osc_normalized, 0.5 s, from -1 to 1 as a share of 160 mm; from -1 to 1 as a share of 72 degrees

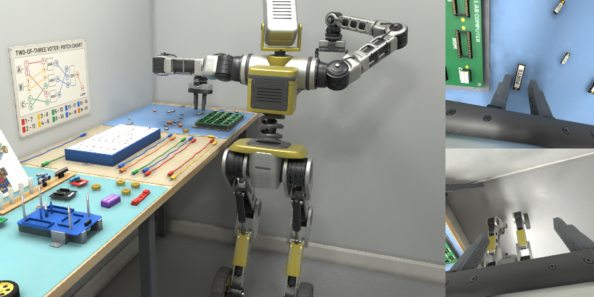R 354 -171 266, 0 -1 -100, 0 -100 1, 110. L 345 442 36, -9 1 -100, 13 99 0, 30. Base. Camera -1748 -331 536, 91 28 -30, 30 -95 2

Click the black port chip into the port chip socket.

[0.000, 0.000, 0.000, 0.000, 0.000, 0.000, -1.00, -0.001, -0.007, -0.099, 0.000, 0.000, 0.000, 0.56, 0.000, 0.000, 0.000]
